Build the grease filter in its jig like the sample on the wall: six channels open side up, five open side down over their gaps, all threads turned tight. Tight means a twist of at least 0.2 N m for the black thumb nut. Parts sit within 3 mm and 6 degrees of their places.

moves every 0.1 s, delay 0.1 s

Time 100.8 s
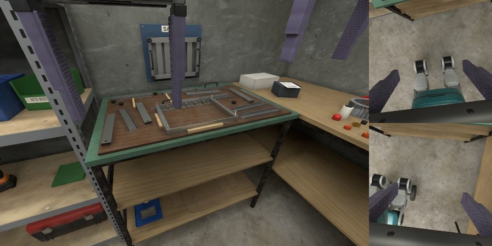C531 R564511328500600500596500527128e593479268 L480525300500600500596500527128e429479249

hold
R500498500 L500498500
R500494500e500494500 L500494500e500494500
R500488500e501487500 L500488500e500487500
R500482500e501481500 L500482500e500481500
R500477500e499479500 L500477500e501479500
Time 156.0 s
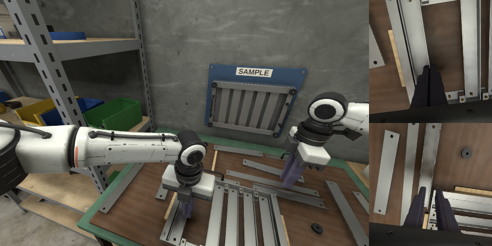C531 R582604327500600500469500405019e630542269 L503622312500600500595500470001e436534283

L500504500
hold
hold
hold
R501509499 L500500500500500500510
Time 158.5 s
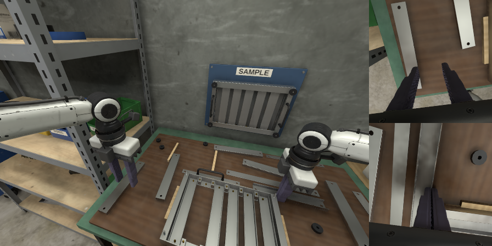C531 R584624325500600500469500405001e630544268 L447604331500600500594500466046e403527271

L475499508
L489499504
hold
hold
L500500500
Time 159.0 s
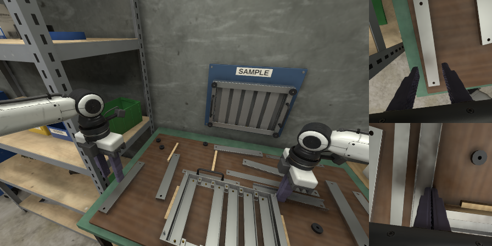C531 R584624325500600500469500405001e630544268 L440604333500600500594500466046e401527270

R500498500
R500491500
R500480500
R500467500
R499459500
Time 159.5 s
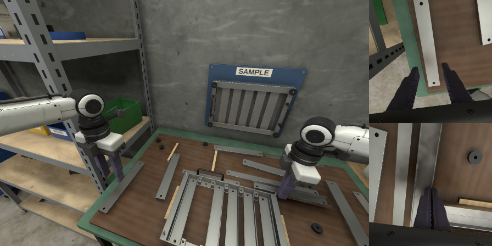C531 R583616325500600500470500405001e631543267 L440604333500600500594500466046e401527270

R492468498500495500500
R482482496500488500500
R467494492499478500500
R453500488499470500500
R446503486500465500500e483500533
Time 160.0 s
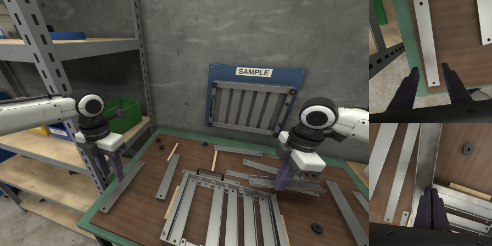C531 R570606322500600500500500400001e627543275 L440604333500600500594500466046e401527270

R443503486500463500500e478499537
R443502485500463500500e472500539
R443502485500463501500e467501539
R442502485500463501500
R443503485500463501500
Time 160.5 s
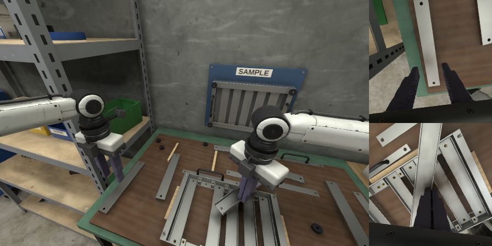C531 R538608314501600500566500425001e611543296 L440604333500600500594500466046e401527270

R445503486499464500500
R450502487499468500500
R463501490500476501500
R478500494500485501500e481497510
R490500498500493501500
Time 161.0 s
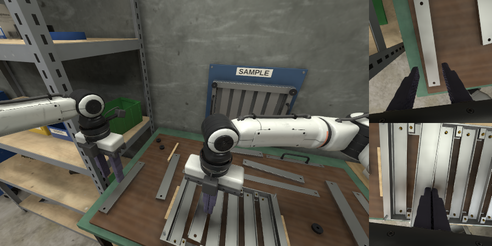C531 R515608308501600500595499468001e590543310 L440603333500600500594500466046e401527270

hold
hold
R500500500
R500502500
R500510500
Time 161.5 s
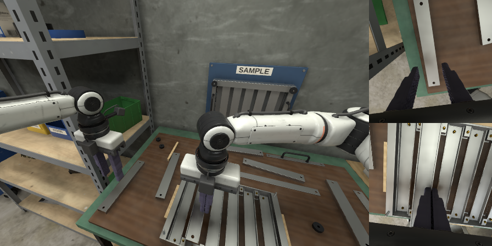C531 R514608308500600500595500469001e589542310 L440602333500600500594500466046e401526270

R501518499
R501520499501501501500
R500517500
R500513500500500500500
R500512500
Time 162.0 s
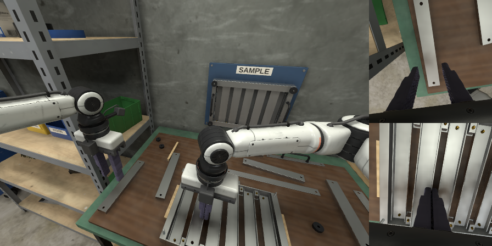C531 R515617308500600500595500468001e590547310 L440602333500600500594500466046e401527270

R500511500
R500510500
R500507500
R500505499
hold
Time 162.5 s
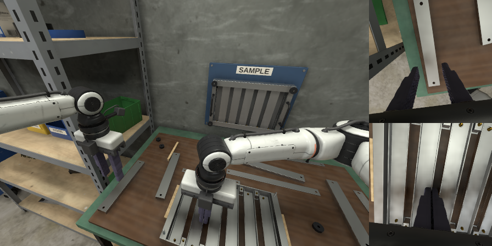C531 R515622308500600500595500469001e590549309 L440602333500600500594500466046e401527270

hold
R500500500
hold
R500500500500500500510 L500501500
R500500500500500500508 L500506501
L500513502
L501524503
L501532504
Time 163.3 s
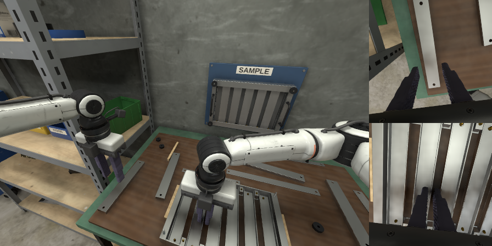C531 R515622308500600500595500469011e590550310 L441606333500600500594500466046e401530271

L501532503
L500527502
L500520501e501508501
R500498500 L500514501e501505501
R500489501 L500509500e500503500
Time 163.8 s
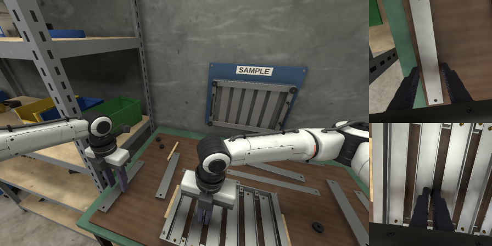C531 R515622308500600500595500469008e590550309 L441620334500600500594500466046e402536272

R502478502500499500500 L500506500501500500460
R508466509500494499500 L500502500501500500460
R516461520500487499500 L500500500500500500460
R526473533499479498500
R535488542499473498500 L501500500500500500465
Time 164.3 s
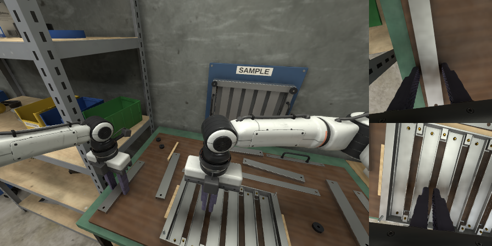C531 R518609313500600501598500478008e593543308 L441623335500600500594500466035e403537273

R539496547500470497500e520495488
R540497549501469497500e516496490
R539497550501469497500e512497492
R539498549501469497500e509499494
R538498548502470498500e507498495
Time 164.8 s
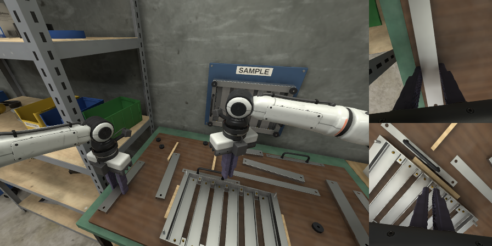C531 R541604340504600501593496538008e604541302 L441623335500600500594500466034e402537273

R535498544502472498500
R526498533502479498500
R516499521502486498500
R507500511502493499500
hold
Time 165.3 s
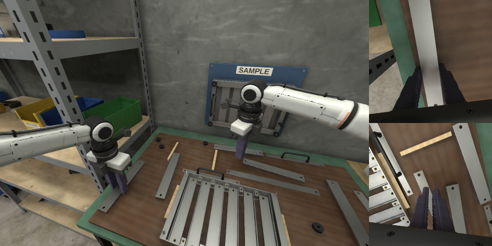C531 R555604357506600505572493569008e605541301 L441623335500600500594500466034e402537273

hold
hold
hold
R505500507500496500538 L501487500
R512499515501491499500 L504474499
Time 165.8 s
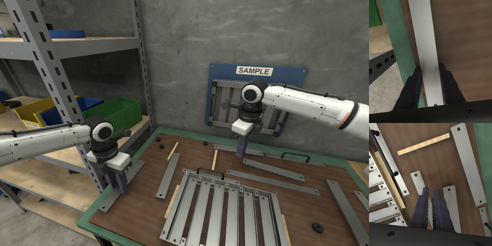C531 R555604358506600506571492570008e605541301 L441623335500600500594500466034e402537273

R521499527501483499500 L515465495
R529498538501477499500 L529466489500499500500e507480501
R533498543502474499500 L545478484e515484506
R532498542503474499500 L555492480499499500500e522490510
R524499532502480499500 L560499478499499499500e526494512
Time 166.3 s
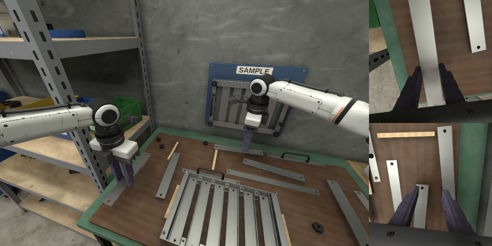C531 R568603374504600509543490590046e602541303 L453608330500600501594501467034e405529273

R515499521502488499500 L560500479e529496512
R507499510502494499500 L560499479e533497512
L560499479500499499500e535498511
L558500479e538498510
R500500500 L553500481
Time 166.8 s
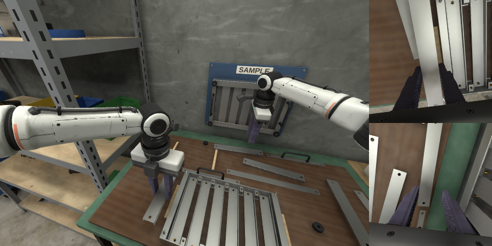C531 R575602384503599512523488597046e599540305 L486608318500600500595500469034e423526280

L539500486
L525500491500499499500
L511500496
L503500499500500500500
hold
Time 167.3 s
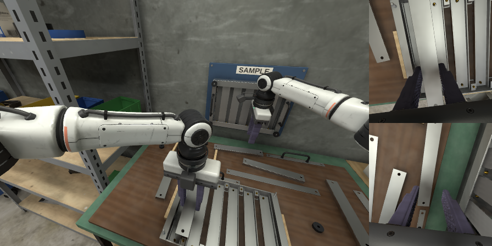C531 R575602384503599512523487597046e599540305 L505608311501600500595500470034e436526282

hold
L500508500
L500517499
L500519499501501500500
L500516500
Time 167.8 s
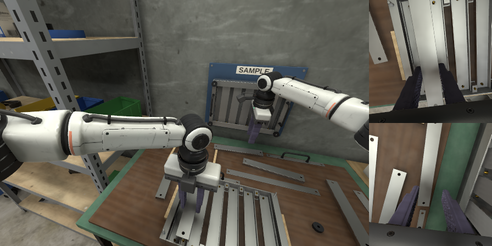C531 R575602384503599512523487597046e599540305 L505611311500600500595500470034e437528282

L500513500
L500511500
L500510500
L500509500e501501500
L500506500
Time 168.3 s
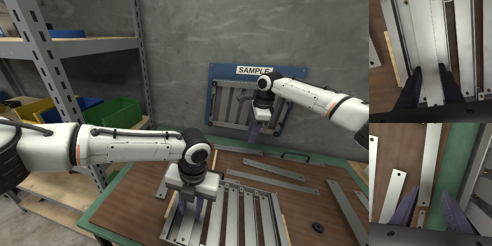C531 R575602384503599512523487597046e599540305 L505619311500600501595500469034e437532283

L500503500
hold
hold
R500509499 L500500500500500500510
R500520499500500501500 L500500500500500500506
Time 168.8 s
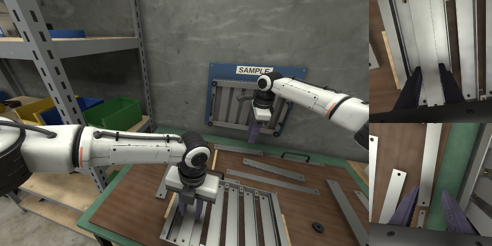C531 R575603384503599512523487596046e599541305 L505621311500600501595500469034e438532283

R500532498
R499538498
R499533499e499510501
R500523501
R500513501500500500500
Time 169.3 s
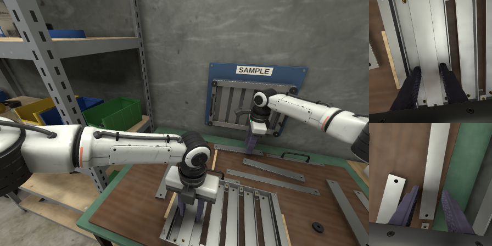C531 R575618383503599512523488597046e599546305 L505621311500600501595500469040e438532283

R500508501499500500460 L500498500
R500504501500500500460 L498487501
R500501500500500500460 L494475502500499500500
L482467505500496500500
L468466510500494500500
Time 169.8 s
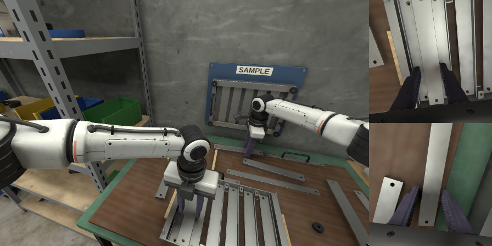C531 R575622384503599511523488597046e598548305 L503613312500600501595500470040e434528282

L453477514499491500500e464486490
L443490517499489500500e460492488
L439497518499489500500e460498487
R500500500500500500490 L439498519500489500500e463500486
R500500500500500500490 L441498518500489501500
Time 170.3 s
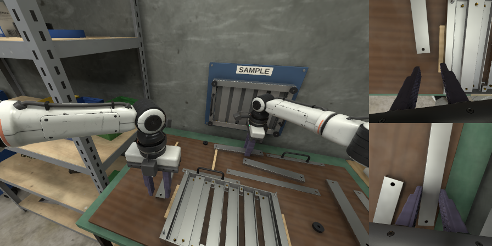C531 R575622383503599511523488597034e598548305 L478604319501600500599499486040e416524277

R500500500500500500490 L445497516500489501500
L459498512499492501500
L474499508500495501500
L488500504
L497500501500499500500
